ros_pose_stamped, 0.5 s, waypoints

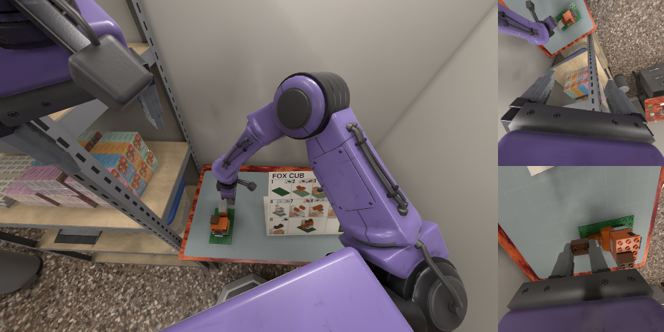R 459 -69 130, 1 0 -100, -91 42 -1, 30. L 327 79 620, 26 14 -96, -45 89 1, 94. Base. Camera 121 -26 757, 59 -21 -78, -34 -94 0
right_pose: {position: {x: 0.4591, y: -0.0692, z: 0.1301}, orientation: {x: -0.541, y: 0.841, z: -0.002, w: 0.003}}
right_gripper: {position: 0.0305}
left_pose: {position: {x: 0.3274, y: 0.0788, z: 0.6197}, orientation: {x: -0.230, y: 0.962, z: 0.040, w: 0.144}}
left_gripper: {position: 0.0940}
base: {forward: 0.0000, left: 0.0000, turn_left: 0.000}

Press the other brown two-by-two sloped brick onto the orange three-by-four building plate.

right_pose: {position: {x: 0.3883, y: -0.0165, z: 0.1261}, orientation: {x: -0.552, y: 0.834, z: 0.001, w: 0.001}}
right_gripper: {position: 0.0010}
left_pose: {position: {x: 0.3277, y: 0.0789, z: 0.6197}, orientation: {x: -0.230, y: 0.962, z: 0.040, w: 0.144}}
base: {forward: -0.0001, left: 0.0000, turn_left: 0.000}
